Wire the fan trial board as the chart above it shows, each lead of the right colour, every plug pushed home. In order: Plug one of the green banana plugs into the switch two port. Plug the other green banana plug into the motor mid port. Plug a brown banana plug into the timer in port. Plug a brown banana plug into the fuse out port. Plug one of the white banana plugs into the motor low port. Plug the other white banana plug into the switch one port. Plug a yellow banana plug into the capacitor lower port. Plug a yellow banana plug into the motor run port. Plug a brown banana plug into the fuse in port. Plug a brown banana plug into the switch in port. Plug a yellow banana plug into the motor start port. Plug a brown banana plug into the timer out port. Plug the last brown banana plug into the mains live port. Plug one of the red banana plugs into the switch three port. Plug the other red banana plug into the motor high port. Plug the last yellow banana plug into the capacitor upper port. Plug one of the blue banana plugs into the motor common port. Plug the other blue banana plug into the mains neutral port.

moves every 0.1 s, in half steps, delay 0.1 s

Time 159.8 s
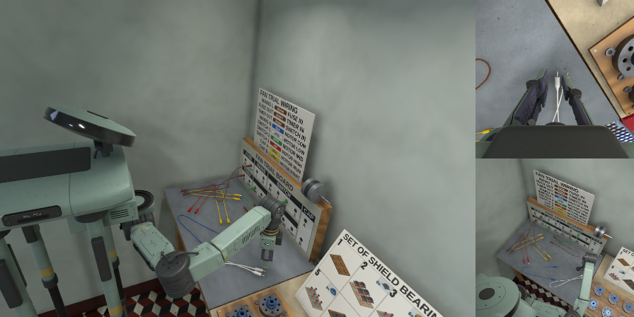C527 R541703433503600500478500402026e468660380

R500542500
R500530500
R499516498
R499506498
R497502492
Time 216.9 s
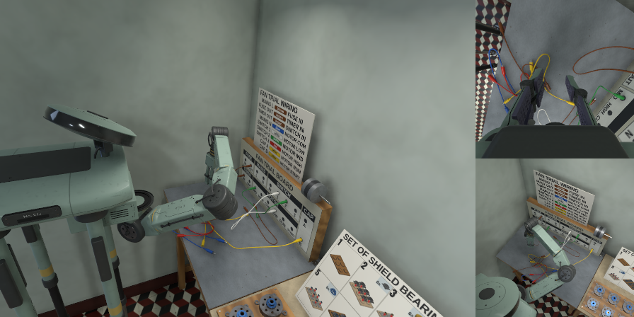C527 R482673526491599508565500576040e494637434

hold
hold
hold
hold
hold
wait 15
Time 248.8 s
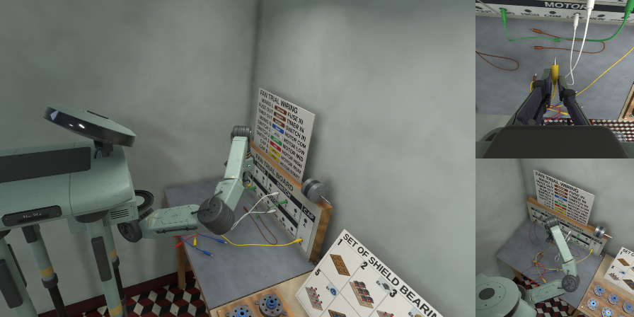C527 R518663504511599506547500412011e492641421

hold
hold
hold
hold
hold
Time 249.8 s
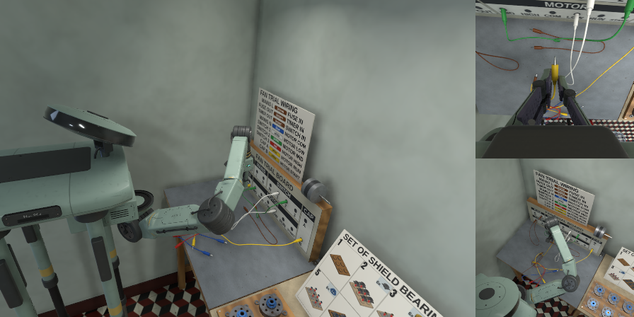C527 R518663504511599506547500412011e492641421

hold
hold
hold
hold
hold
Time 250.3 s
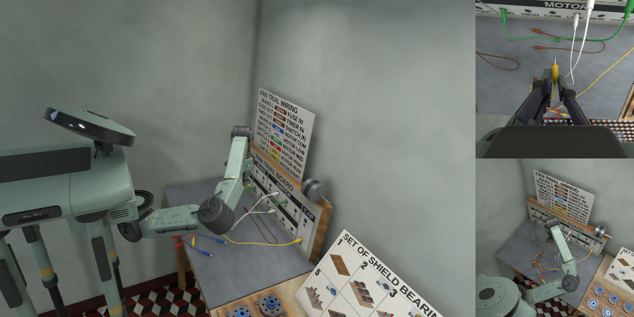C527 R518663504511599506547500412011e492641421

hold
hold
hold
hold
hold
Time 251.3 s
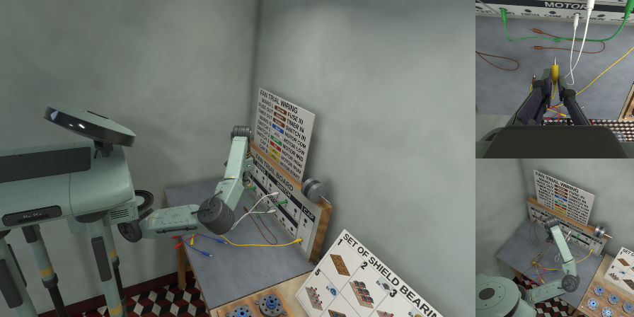C527 R518663504511599506546500411011e492641421

R510504451500512500500
R511506439500516500500
R513508433500518500500
R513508433500518500500
R513508433498518501500e468500449
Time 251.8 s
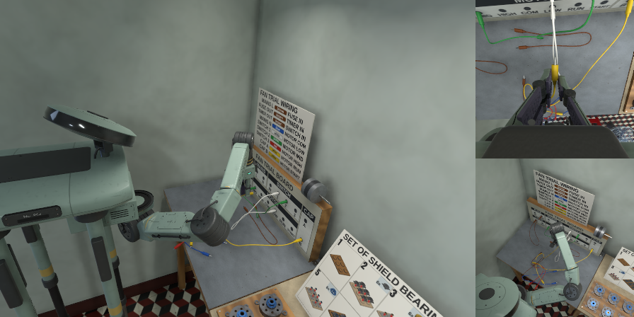C527 R520664489512599505534501406011e488643410

R512506432498518501500e454480449
R511506434500516500500e456484452
R510506440500514500500e467500459
R509506454500512500500
R507504470498508501500
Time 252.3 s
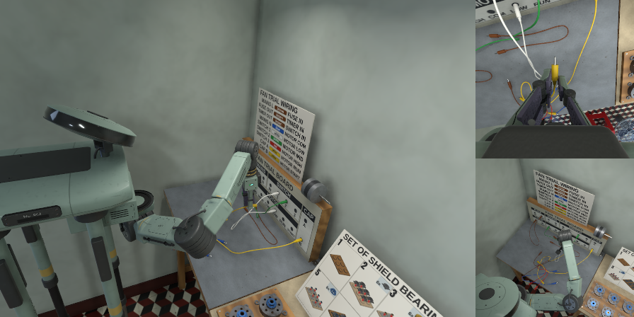C527 R523667471512599503519501402011e478643396

R503500486498504501500
hold
hold
hold
hold
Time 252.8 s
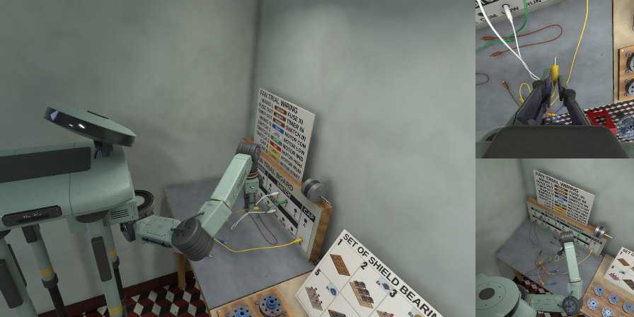C527 R524667470512599502517500402011e477643396

hold
hold
hold
hold
hold
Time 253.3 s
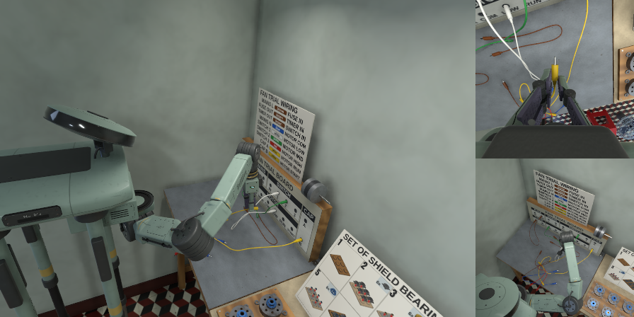C527 R524667470512599502517500402011e477643396

hold
hold
hold
hold
hold
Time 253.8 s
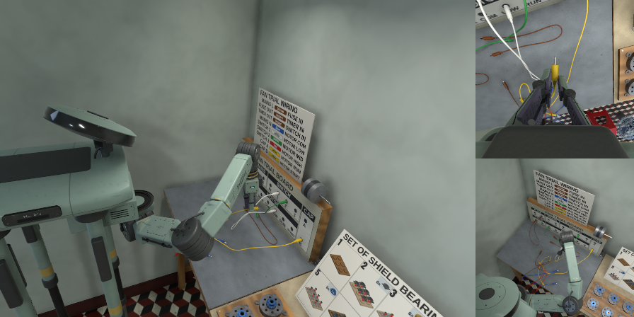C527 R524667470512599502517500402011e477643396

hold
hold
hold
hold
hold
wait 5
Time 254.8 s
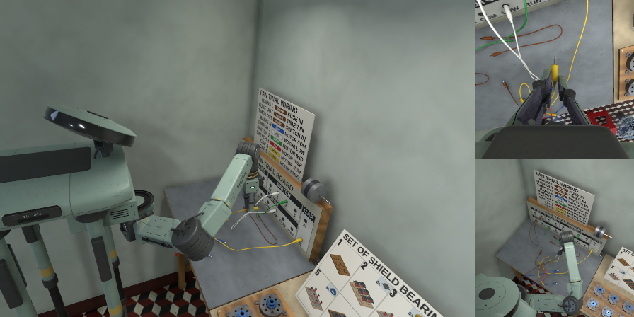C527 R524667470512599502517500402011e477643396

hold
hold
hold
hold
hold
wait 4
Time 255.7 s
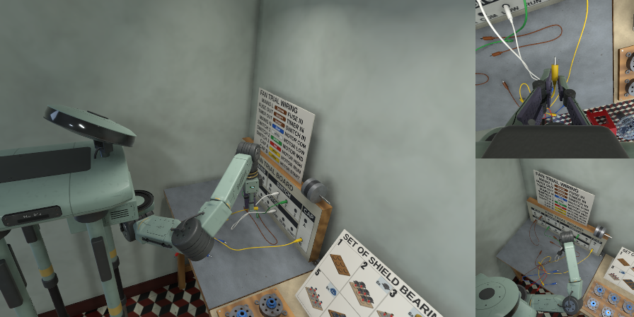C527 R524667470512599502517500402011e477643396

hold
hold
hold
hold
hold
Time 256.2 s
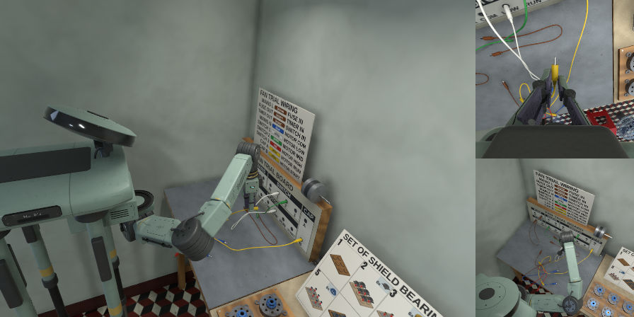C527 R524667470512599502517500402011e477643396

hold
hold
hold
hold
hold
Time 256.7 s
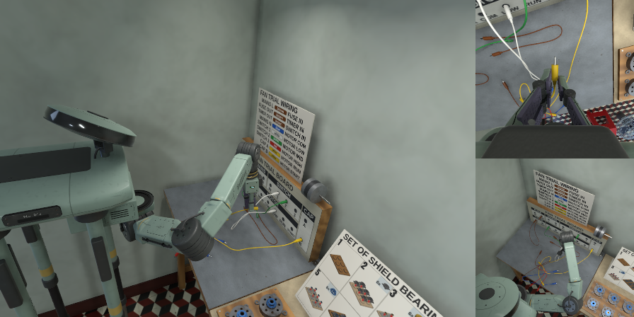C527 R524667470512599502517500402011e477643396

hold
hold
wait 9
R512508504506496499500
R529514505512492500500
R559508501512486500500
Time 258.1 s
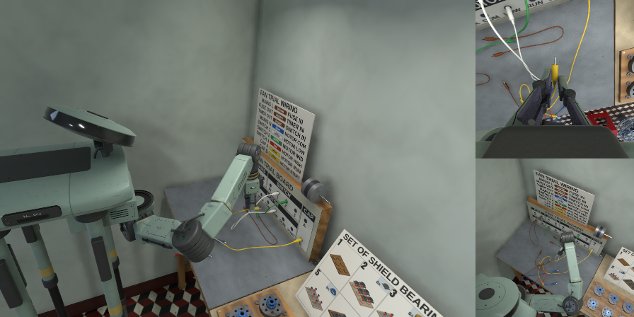C527 R525668470512599505519503402011e478644395

R587492495513482499500
R602480490518478498500
R609478486523478500500
R593488487543482509500
R570508494557488516500
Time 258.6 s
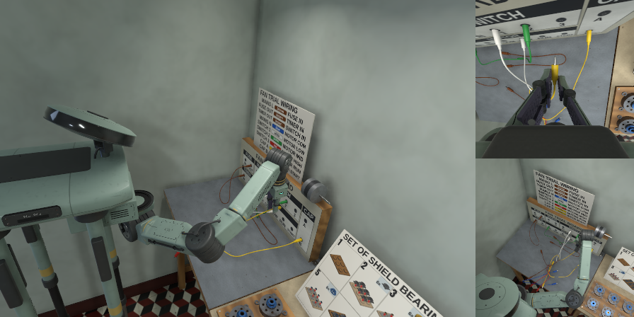C527 R550664468507597525536521409011e486651401

R538548516550492516500
R510584543528496511500
R491600557
R485600556503500501500
R485588547
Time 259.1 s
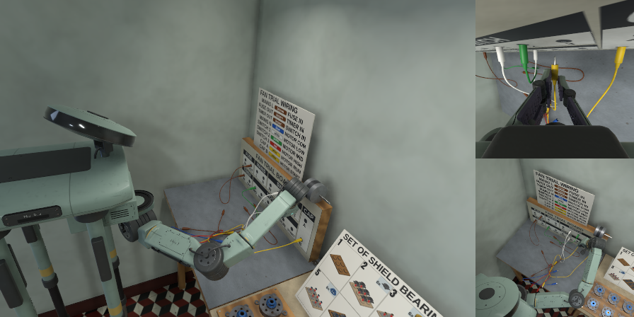C527 R555685478496585552537550421011e491674401

R487572539
R489552528
R493536519e499516498
R496516509e499504498
Re499498498
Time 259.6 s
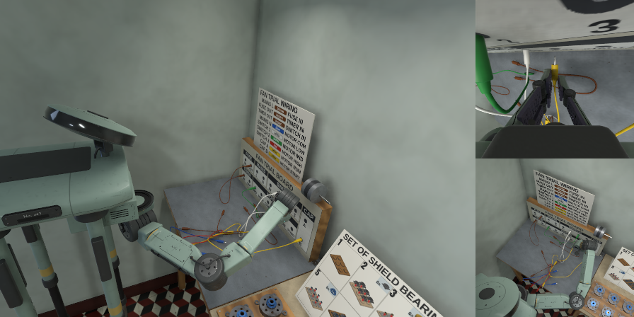C527 R553697485496585552537550421011e491681400

hold
hold
hold
R503498501499498506500
R507496503496494509500
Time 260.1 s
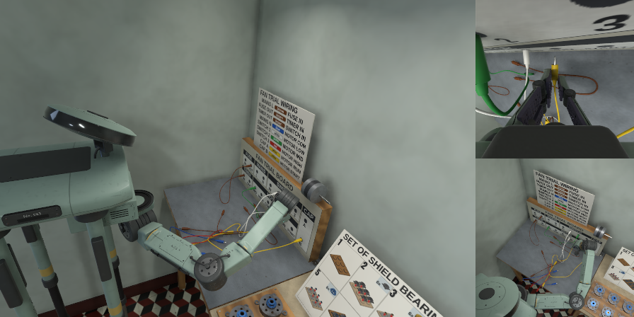C527 R553697485496585552537550422011e491681400

R509496504495494510500
R509498504
R511500503
R512500504
R510500505
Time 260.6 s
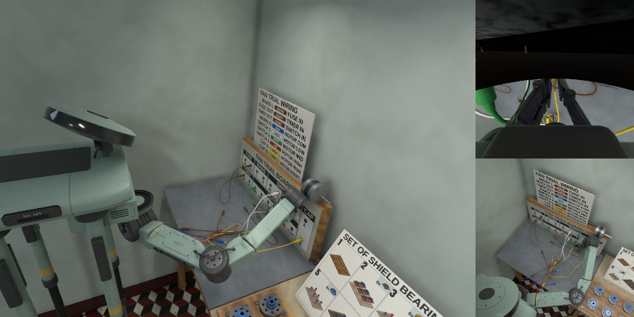C527 R555697486489586550536550421011e494678406

R509500506501500497500
R509500506503502493500
R510500505505504492500
R510500505505504492500
R511500507505504492500
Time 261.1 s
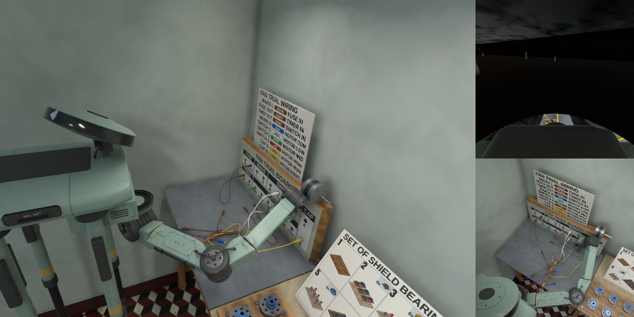C527 R557697487493586551537550422011e494679406

R514498508503504493500
R517498508
R517500508
hold
hold
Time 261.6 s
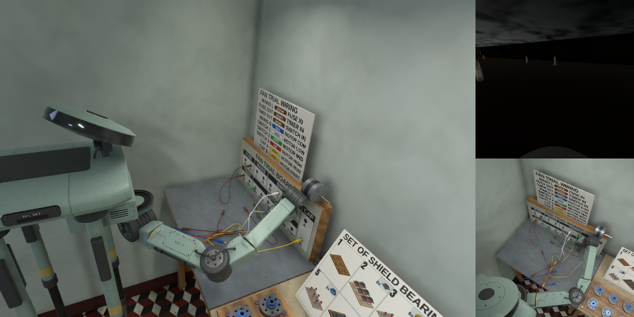C527 R559697487494586551537550421011e495679406

R509500506
R505500504
R502500503
R499500503
R499500503
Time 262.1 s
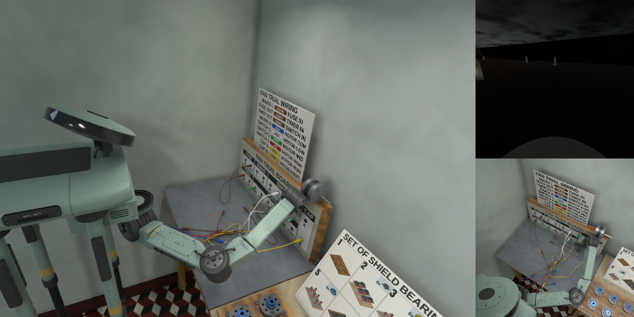C527 R559697488496585552537550421011e494679405

hold
hold
R499500503502500499515
hold
hold
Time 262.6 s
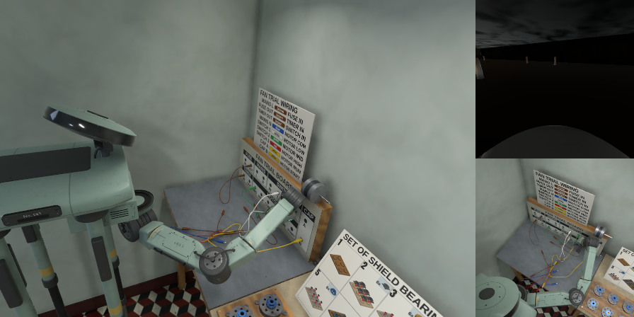C527 R558697488496585552537550422014e494679405

hold
hold
hold
hold
hold
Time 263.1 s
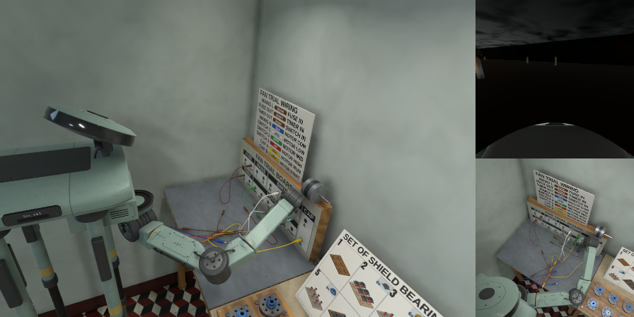C527 R558697488496585553537550422026e494679405

hold
R498484489500500500515
R498466478
R498440459
R498420447
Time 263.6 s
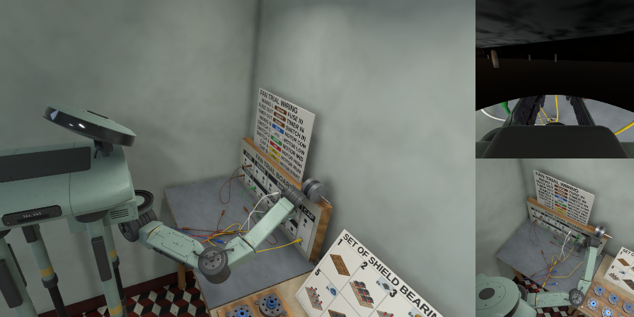C527 R558692485496585553537550422033e493678404

R496404437
R493400436497500499500
R474406443484500493500
R449424459467498488500
R416458486453498482500
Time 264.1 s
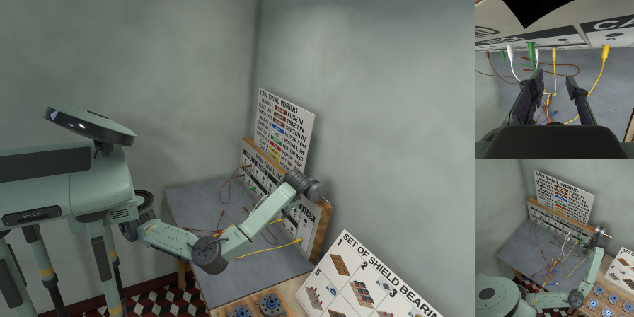C527 R552666468501590543539539417041e488659400

R392494513448500481500
R380518523458500486500
R376524523475498494500
R376524521488498500500e468488471
R376524521495500503500
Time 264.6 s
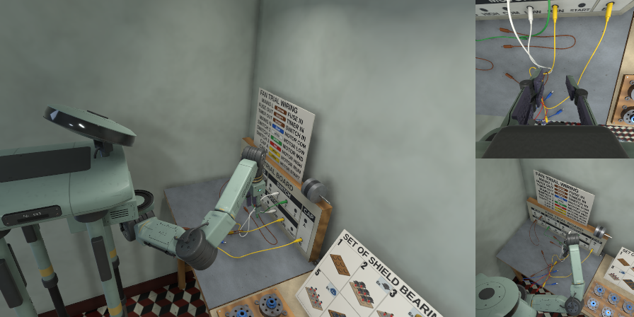C527 R525668472511598515542509410041e480651394

R376524523493500504500
R386526521489500502500
R409538517489498502500
R436550511492498503500
R468548506497500502500
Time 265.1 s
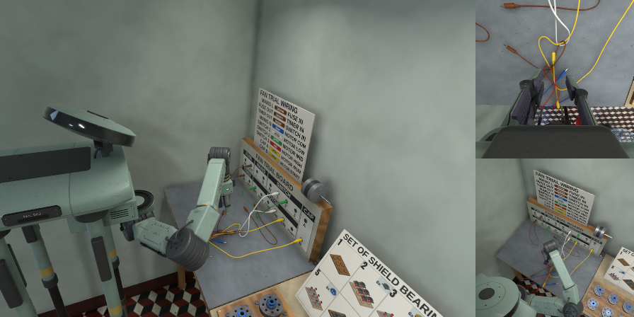C527 R497676477512599506542501409041e474647390

R486538504e499508494
R497520502
hold
hold
hold
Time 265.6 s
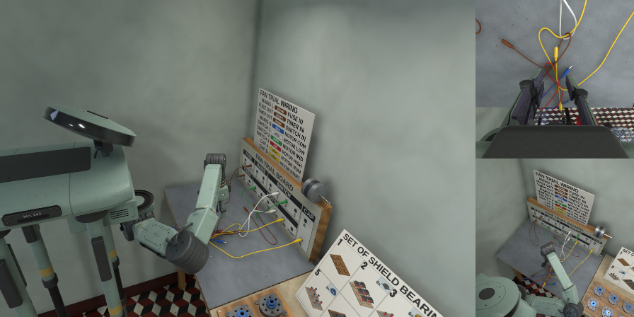C527 R494682478511599505542500409041e474649389

hold
hold
R500500512500492500500
R502502529500480500500
R503506557500464500500
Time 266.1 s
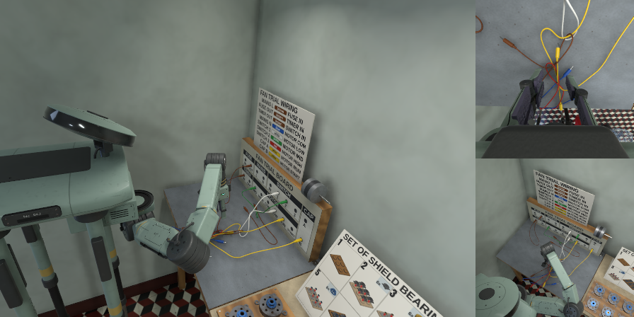C527 R494682481510599506548500413041e477649391

R504508578500450500500
R505508598500436500500
R506510607500428500500
R505510610502426499500e561516598
R505512603502432499500e548514593
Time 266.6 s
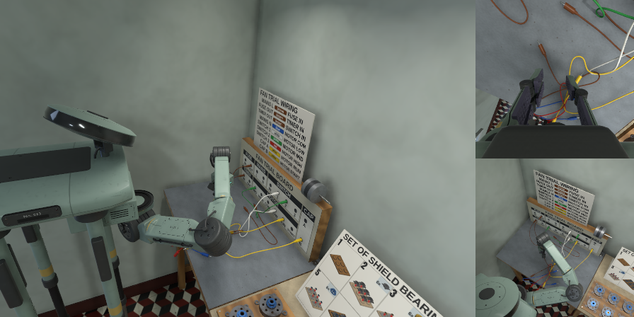C527 R495685503505599510585501448041e491652409

R505526580502448499500
R503542550502468499500
R503542524502484499500
R500530507502494499500
R500516500
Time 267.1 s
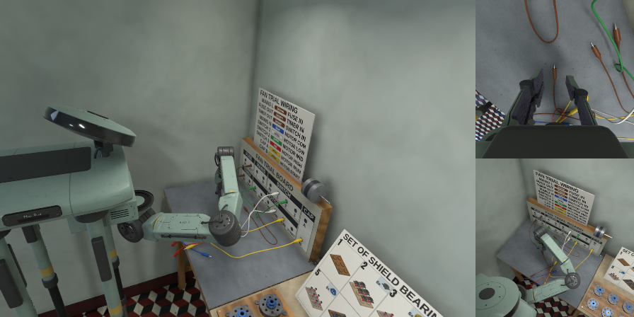C527 R496693518502599511598501480041e500658425

hold
hold
hold
hold
hold
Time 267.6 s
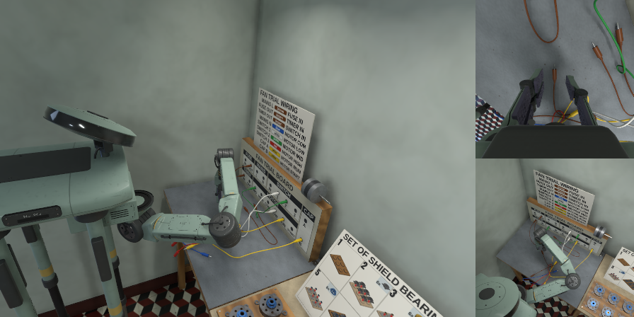C527 R496694518502599512598500480041e500659424

hold
hold
hold
R498508489500498500500
R495518480
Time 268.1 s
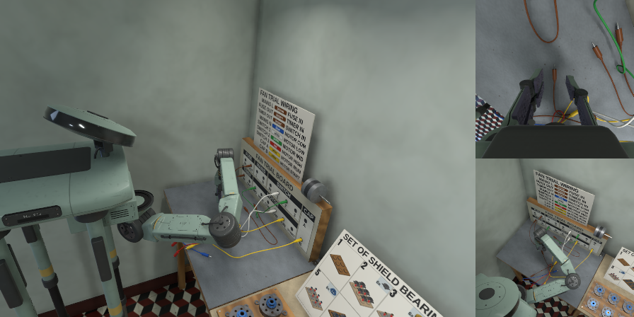C527 R496695518502599512598500481041e500659423

R493532474500496500500
R493546474
R497556483500498500500
R500556493
R500544500
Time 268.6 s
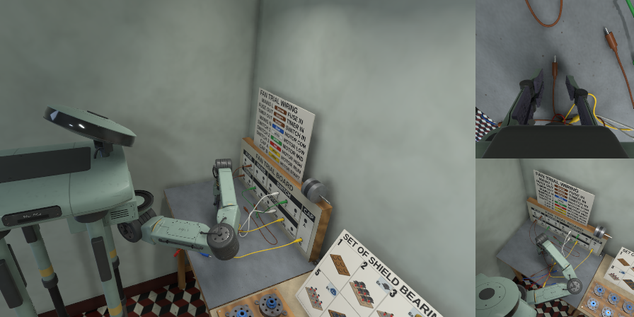C527 R495707513502599512598500483041e499667417

R500530500
R500516500
R500508500
hold
hold
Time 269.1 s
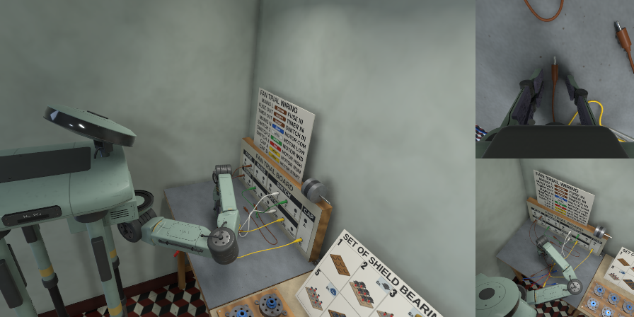C527 R495711513502599512598500483041e499669417

R500502500500500500460
hold
hold
hold
hold
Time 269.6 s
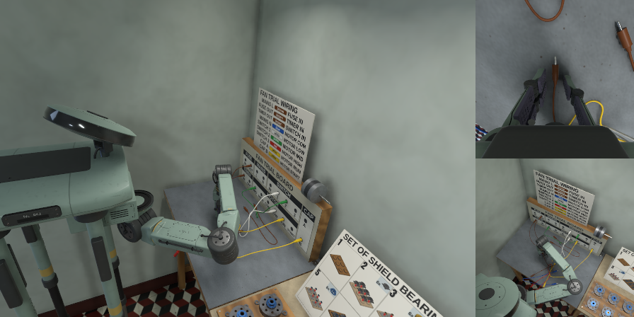C527 R495711513502599512598501483022e499669417

hold
hold
hold
hold
hold
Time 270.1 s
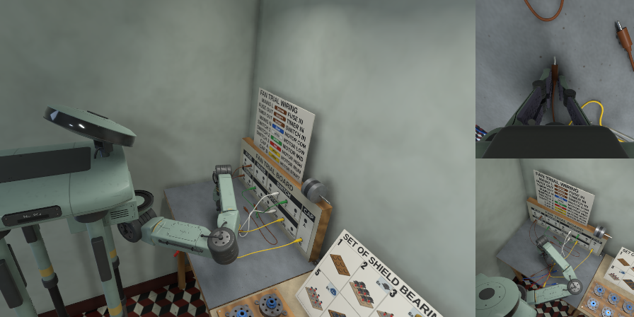C527 R495711513502599512598500483011e499669417

R496486505500496500500
R492470510500490500500
R486456518500484500500
R480448529500482500500
R474446537500480500500
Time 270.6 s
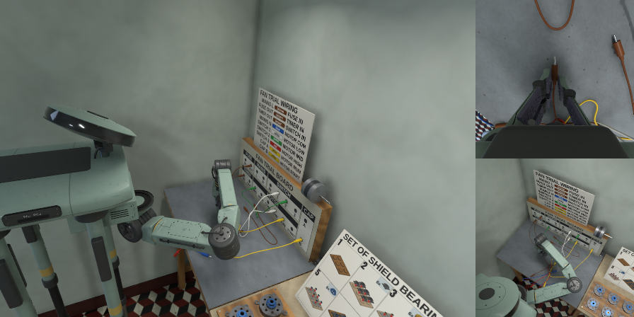C527 R492703516501599512600500493011e500665422

R473452543500482500500
R473456547500484500500
R471460551500486500500
R470462554500486500500
R470466554500486500500
